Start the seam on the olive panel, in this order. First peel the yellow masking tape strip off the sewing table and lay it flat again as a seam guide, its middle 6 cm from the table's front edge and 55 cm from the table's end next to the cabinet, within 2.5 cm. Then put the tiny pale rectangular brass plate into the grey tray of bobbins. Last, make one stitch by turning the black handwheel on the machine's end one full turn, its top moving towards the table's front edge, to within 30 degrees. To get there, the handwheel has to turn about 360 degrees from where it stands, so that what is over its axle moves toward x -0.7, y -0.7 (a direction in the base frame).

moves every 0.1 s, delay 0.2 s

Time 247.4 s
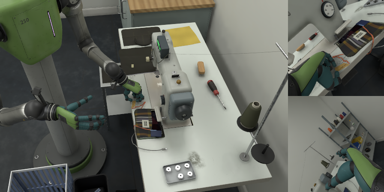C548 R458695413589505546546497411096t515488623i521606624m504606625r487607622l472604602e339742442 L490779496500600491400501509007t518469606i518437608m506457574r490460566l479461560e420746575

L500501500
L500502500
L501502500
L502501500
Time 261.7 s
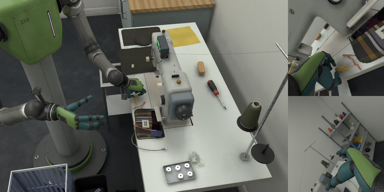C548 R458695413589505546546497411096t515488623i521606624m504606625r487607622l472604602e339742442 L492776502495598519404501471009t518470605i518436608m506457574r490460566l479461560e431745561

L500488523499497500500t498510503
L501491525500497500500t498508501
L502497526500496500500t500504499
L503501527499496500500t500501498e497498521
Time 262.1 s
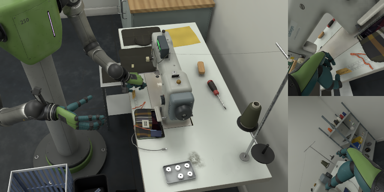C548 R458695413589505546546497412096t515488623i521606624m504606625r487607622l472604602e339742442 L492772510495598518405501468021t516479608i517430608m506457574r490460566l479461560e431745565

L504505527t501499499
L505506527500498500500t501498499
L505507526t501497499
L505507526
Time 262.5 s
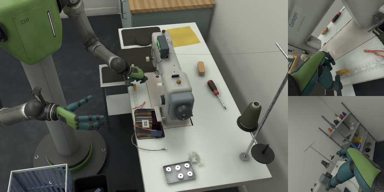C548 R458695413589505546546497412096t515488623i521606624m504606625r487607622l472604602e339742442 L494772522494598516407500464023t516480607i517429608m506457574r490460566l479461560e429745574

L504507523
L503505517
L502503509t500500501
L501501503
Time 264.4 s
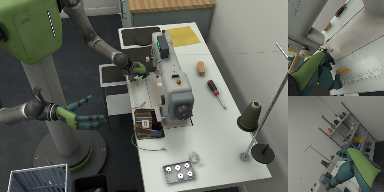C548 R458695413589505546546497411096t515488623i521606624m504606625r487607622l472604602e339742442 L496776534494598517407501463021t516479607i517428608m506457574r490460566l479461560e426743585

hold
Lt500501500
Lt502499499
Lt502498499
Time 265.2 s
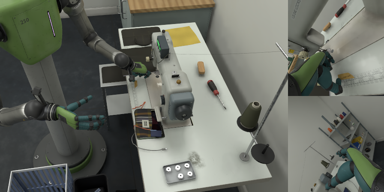C548 R458695413589505546546497411096t515488623i521606624m504606625r487607622l472604602e339742442 L498776533494598517407501463035t515489609i516421609m506457574r490460566l479461560e427743584

hold
hold
Lt500501500
hold
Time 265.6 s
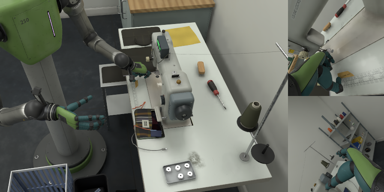C548 R458695413589505546546497411096t515488623i521606624m504606625r487607622l472604602e339742442 L498776533494598517407501463033t516487608i516421609m506457574r490460566l479461560e427743584

hold
hold
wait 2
Lt499500500
hold
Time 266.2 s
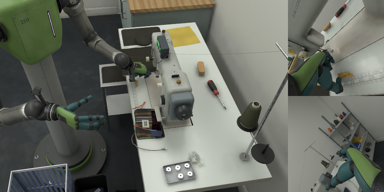C548 R458695413589505546546497411096t515488623i521606624m504606625r487607622l472604602e339742442 L498776533494598517407501463034t516488608i516421609m506457574r490460566l479461560e427743584

Lt499500501
hold
hold
hold
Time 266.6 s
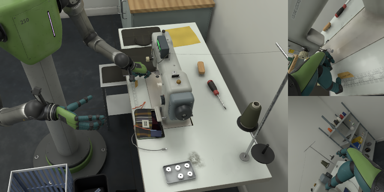C548 R458695413589505546546497411096t515488623i521606624m504606625r487607622l472604602e339742442 L498776533494598517407501463034t515487609i516421609m506457574r490460566l479461560e427743584

hold
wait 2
Lt501501499
hold
hold
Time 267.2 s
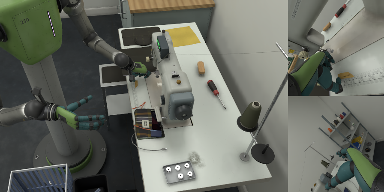C548 R458695413589505546546497411096t515488623i521606624m504606625r487607622l472604602e339742442 L498776533494598517407501463034t515487609i516421609m506457574r490460566l479461560e427743584

hold
hold
hold
hold
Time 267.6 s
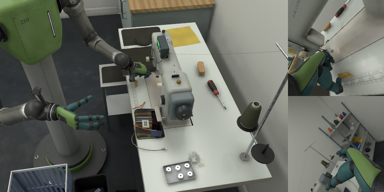C548 R458695413589505546546497411096t515488623i521606624m504606625r487607622l472604602e339742442 L498776533494598517407501463035t516488608i516421609m506457574r490460566l479461560e427743584

Lt500500501
hold
hold
hold
hold
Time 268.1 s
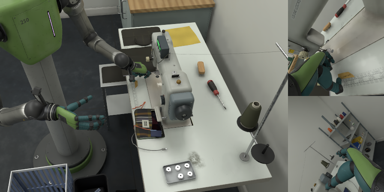C548 R458695413589505546546497411096t515488623i521606624m504606625r487607622l472604602e339742442 L498776533494598517407501463035t516488609i516421609m506457574r490460566l479461560e427743584

hold
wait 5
Lt500500499
hold
hold
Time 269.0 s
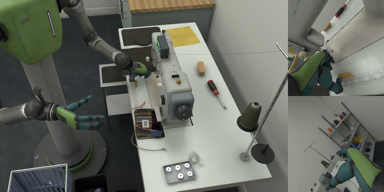C548 R458695413589505546546497411096t515488623i521606624m504606625r487607622l472604602e339742442 L498776533494598517407501463035t516488609i516421609m506457574r490460566l479461560e427743584

hold
hold
hold
hold
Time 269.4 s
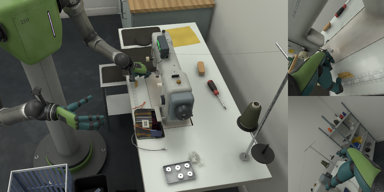C548 R458695413589505546546497411096t515488623i521606624m504606625r487607622l472604602e339742442 L498776533494598517407501463035t516488608i516421609m506457574r490460566l479461560e427743584

hold
hold
hold
Lt500501501
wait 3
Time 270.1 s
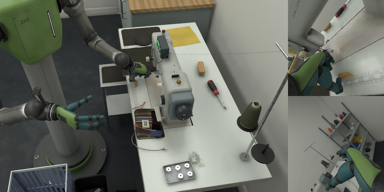C548 R458695413589505546546497411096t515488623i521606624m504606625r487607622l472604602e339742442 L498776533494598517407501463035t516488609i516421609m506457574r490460566l479461560e427743584

hold
hold
hold
hold
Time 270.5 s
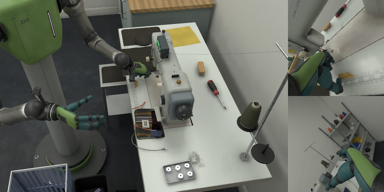C548 R458695413589505546546497411096t515488623i521606624m504606625r487607622l472604602e339742442 L498776533494598517407501463035t516489609i516421609m506457574r490460566l479461560e427743584

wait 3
Lt500500499
L502501501500500499500
L504502501500500498500
L504502502500500497500
L504502502500500497500
L504503502500500497500
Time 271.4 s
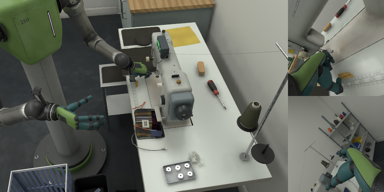C548 R458695413589505546546497411096t515488623i521606624m504606625r487607622l472604602e339742442 L498776534495598517407502463035t516489608i516421609m506457574r490460566l479461560e427743585

L503504502
L501504501t500501501
L500504500
L500504500
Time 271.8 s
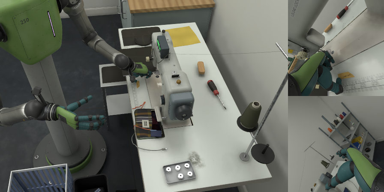C548 R458695413589505546546497411096t515488623i521606624m504606625r487607622l472604602e339742442 L500777534499599517407505463035t516489608i516421609m506457574r490460566l479461560e426742586

L500503500
L500500500
hold
hold
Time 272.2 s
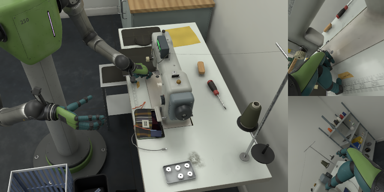C548 R458695413589505546546497411096t515488623i521606624m504606625r487607622l472604602e339742442 L500779534499599517407505463036t516489609i516421609m506457574r490460566l479461560e426742586

hold
hold
hold
hold
hold
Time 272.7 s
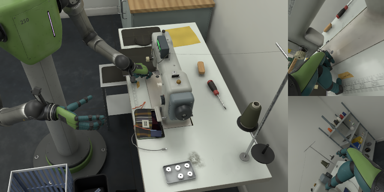C548 R458695413589505546546497411096t515488623i521606624m504606625r487607622l472604602e339742442 L500779534499599517407505463036t516489609i516421609m506457574r490460566l479461560e426742586

hold
hold
hold
hold
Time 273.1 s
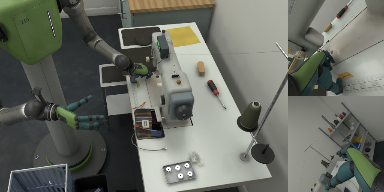C548 R458695413589505546546497411096t515488623i521606624m504606625r487607622l472604602e339742442 L500779534499599517407505463036t516489609i516421609m506457574r490460566l479461560e426742586

hold
hold
hold
hold
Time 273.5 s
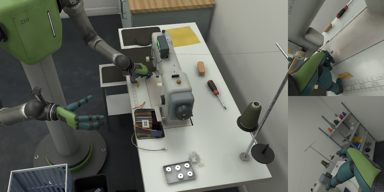C548 R458695413589505546546497411096t515488623i521606624m504606625r487607622l472604602e339742442 L500779534499599517407505463036t516489609i516421609m506457574r490460566l479461560e426742586

hold
hold
hold
hold
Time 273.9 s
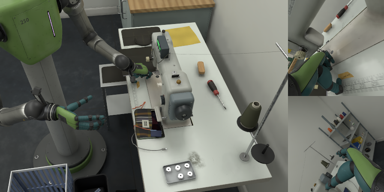C548 R458695413589505546546497411096t515488623i521606624m504606625r487607622l472604602e339742442 L500779534499599517407505463036t516489609i516421609m506457574r490460566l479461560e426742586

L500502500
hold
L499502500t501500500
L498502500
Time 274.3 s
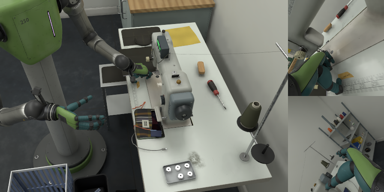C548 R458695413589505546546497411096t515488623i521606624m504606625r487607622l472604602e339742442 L500779534499599517407505463036t515489609i516421609m506457574r490460566l479461560e426742586

L497501499
L497500498
L497500499
L497499499
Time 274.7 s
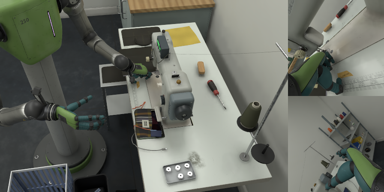C548 R458695413589505546546497411096t515488623i521606624m504606625r487607622l472604602e339742442 L500779534499599516407505463036t516489609i516421609m506457574r490460566l479461560e425743586

L498498499t500498500
L499497499t499497499
L499498500
hold
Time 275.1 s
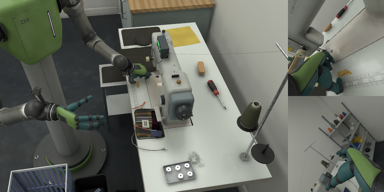C548 R458695413589505546546497411096t515488623i521606624m504606625r487607622l472604602e339742442 L498778534499599517407505463035t516488609i516421609m506457574r490460566l479461560e425743585

L500500500t500499500
hold
hold
hold
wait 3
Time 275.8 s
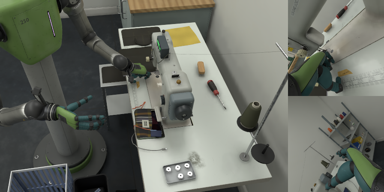C548 R458695413589505546546497411096t515488623i521606624m504606625r487607622l472604602e339742442 L498778534499599517407505463032t516486608i516421609m506457574r490460566l479461560e425743585

hold
hold
hold
hold
hold
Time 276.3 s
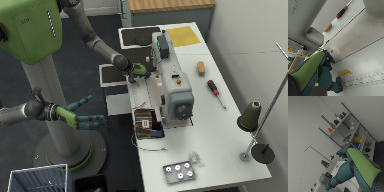C548 R458695413589505546546497411096t515488623i521606624m504606625r487607622l472604602e339742442 L498778534499599517407505463032t516486608i516421609m506457574r490460566l479461560e425743585

hold
hold
hold
hold
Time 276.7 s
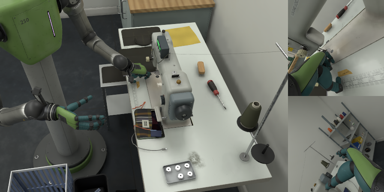C548 R458695413589505546546497411096t515488623i521606624m504606625r487607622l472604602e339742442 L498778534499599517407505463032t516486608i516421609m506457574r490460566l479461560e425743585

hold
L497499495497502502500t501496498i501504499
L493498489494504503500t501490498i501510499
L491498487493506504500t501489498i501511499
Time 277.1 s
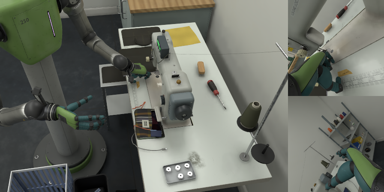C548 R458695413589505546546497411096t515488623i521606624m504606625r487607622l472604602e339742442 L498778534499599517407505463032t516486608i516421609m506457574r490460566l479461560e425743585

L491499487493506504500t500496500i500505500
L492500487492505503500i500504500
L492501488493505503500
L493502489494505503500t501500500i500502500
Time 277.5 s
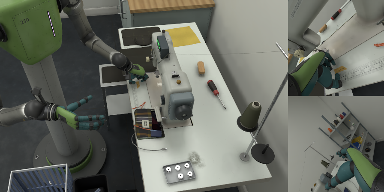C548 R458695413589505546546497412096t515488623i521606624m504606625r487607622l472604602e339742442 L495777528495600507405497470017t517476606i517431608m506457574r490460566l479461560e423743586

L495502492495504503500t501496500
L497501495t501496498i501504498m500500499r500500499l500500499
Lt500498500i500501500m499500500l501500500
Lt500498499i500503499m500500499
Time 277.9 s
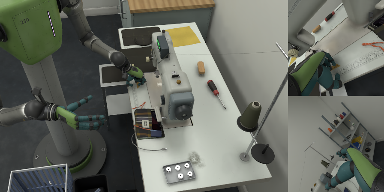C548 R458695413589505546546497411096t515488623i521606624m504606625r487607622l472604602e339742442 L491778523490600499403490477017t517476607i517433608m506457574r490460566l479461560e421743586

Lt500499501i500498501m500500501l500500501
hold
L500501501
L501503503
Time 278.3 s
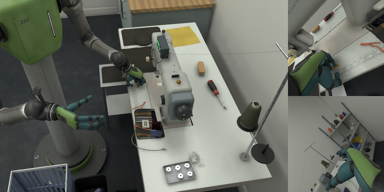C548 R458695413589505546546497411096t515488623i521606624m504606625r487607622l472604602e339742442 L491778523490599498403490478012t517472606i518435607m506457574r490460566l479461560e421743586

L501504504r500500501l500500499
L501503502
L500504500
L500504500i499500500
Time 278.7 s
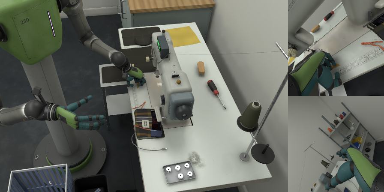C548 R458695413589505546546497411096t515488623i521606624m504606625r487607622l472604602e339742442 L491779524490599498403490478013t517472607i518433608m506457575r490460566l479461560e421743587

L500499500
L499499500
hold
hold
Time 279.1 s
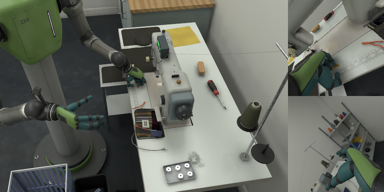C548 R458695413589505546546497411096t515488623i521606624m504606625r487607622l472604602e339742442 L492779524490599498403490478012t517472607i517434607m506457575r490460566l478461559e420743587

hold
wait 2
L500501500
L500503500
L500503501
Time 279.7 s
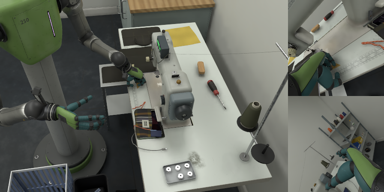C548 R458695413589505546546497411096t515488623i521606624m504606625r487607622l472604602e339742442 L491779524490599498403490478013t517472607i517434608m506457575r490460566l478461559e420743587

L499502503
L498502506i500499501
L498502509
L498502510
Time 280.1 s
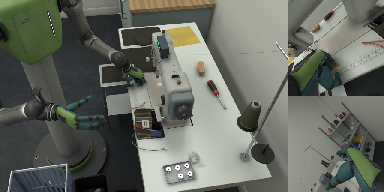C548 R458695413589505546546497411096t515488623i521606624m504606625r487607622l472604602e339742442 L491780524490599498403490478012t517472607i517434607m506457575r490460566l478461559e420743587

L498502511
L498502511i499498502
L498502509
L498502506
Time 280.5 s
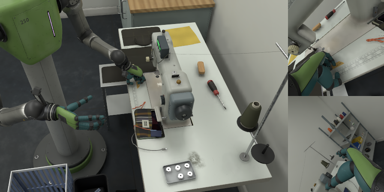C548 R458695413589505546546497412096t515488623i521606624m504606625r487607622l472604602e339742442 L491780529490600498403490478012t517472607i518434607m506457575r490460566l478461559e418742591

hold
L499502502
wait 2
L498494506
L497486513
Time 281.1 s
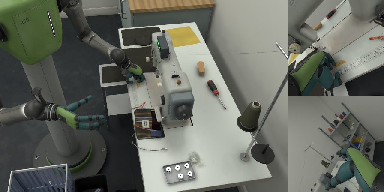C548 R458695413589505546546497411096t515488623i521606624m504606625r487607622l472604602e339742442 L490780530490600498403490478012t517472607i517434608m506457575r490460566l478461559e417741593

L495486526499502499500
L492491537499504497500i500501499
L494494544498508495500e478469550
L497497543498511494500e478462552
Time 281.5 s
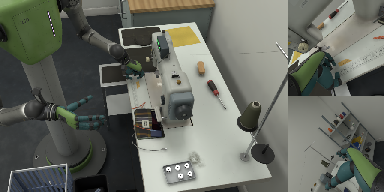C548 R458695413589505546546497412096t515488623i521606624m504606625r487607622l472604602e339742442 L489775537491600498403490479013t517472607i517432609m506457575r490460566l478461559e415738598

L497499539498509494500e478463542
L497499534498506495500
L497501527
L497502520
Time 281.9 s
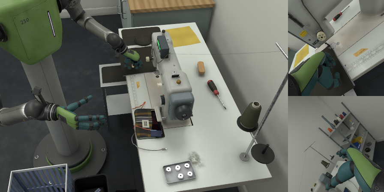C548 R458695413589505546546497412096t515488623i521606624m504606625r487607622l472604602e339742442 L488774555498600496400498492013t517473607i517433608m506457575r490460566l478461559e406724619

L498502512500500500500
hold
hold
hold
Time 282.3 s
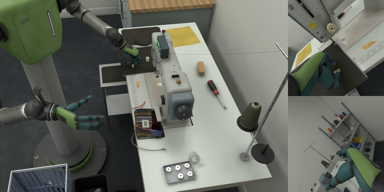C548 R458695413589505546546497412096t515488623i521606624m504606625r487607622l472604602e339742442 L487774564500600495400500495013t517473607i517433608m506457575r490460566l478461559e401716625

hold
hold
hold
hold
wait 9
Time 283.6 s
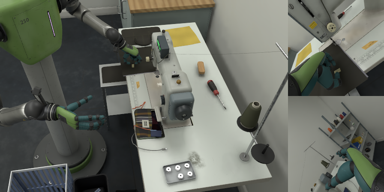C548 R458695413589505546546497411096t515488623i521606624m504606625r487607622l472604602e339742442 L487774564500600495400500495013t517473607i517433608m506457575r490460566l478461559e401716625

hold
hold
hold
hold
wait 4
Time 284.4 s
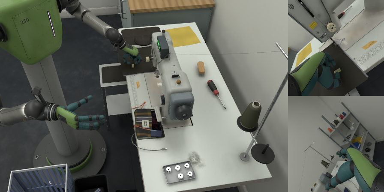C548 R458695413589505546546497411096t515488623i521606624m504606625r487607622l472604602e339742442 L487774564500600495400500495013t517473607i517433608m506457575r490460566l478461559e401716625

hold
hold
hold
hold
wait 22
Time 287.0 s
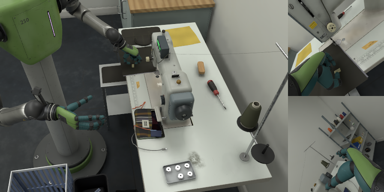C548 R458695413589505546546497411096t515488623i521606624m504606625r487607622l472604602e339742442 L487774564500600495400500495013t517473607i517433608m506457575r490460566l478461559e401716625

hold
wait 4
L500502503501501499500
L501505505
L501507504501501499500
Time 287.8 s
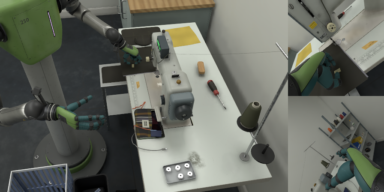C548 R458695413589505546546497411096t515488623i521606624m504606625r487607622l472604602e339742442 L487775564500600495400500495013t517473607i517433608m506457575r490460566l478461559e401716625

L500508502501501498500
L500507502
L500505501
hold
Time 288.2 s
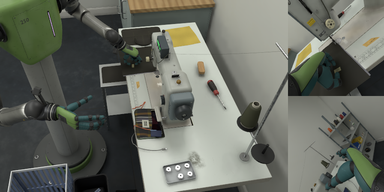C548 R458695413589505546546497411096t515488623i521606624m504606625r487607622l472604602e339742442 L487778566502600496400502496013t517473607i517433608m506457575r490460566l478461559e399716625

L500501500
hold
hold
hold
hold
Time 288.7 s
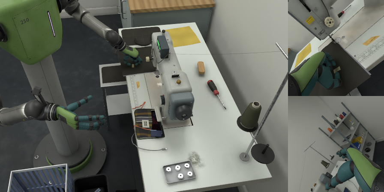C548 R458695413589505546546497411096t515488623i521606624m504606625r487607622l472604602e339742442 L487779566503600496400503496013t517473607i517433608m506457575r490460566l478461559e399717625

hold
L500501500
hold
L500501500
L500501500
L500501500
hold
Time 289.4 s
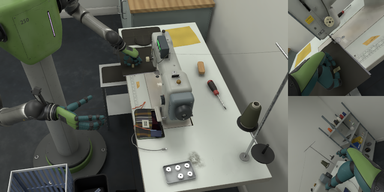C548 R458695413589505546546497411096t515488623i521606624m504606625r487607622l472604602e339742442 L487779566503600496400503496013t517473607i517433608m506457575r490460566l478461559e399717625

hold
hold
hold
hold
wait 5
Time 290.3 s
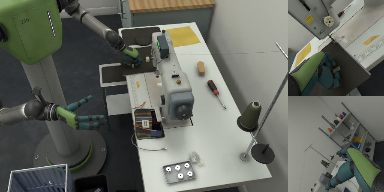C548 R458695413589505546546497411096t515488623i521606624m504606625r487607622l472604602e339742442 L487779566503600496400502496013t517473607i517433608m506457575r490460566l478461559e399717625

hold
hold
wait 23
L500501500500500499500
L500502500501500498500
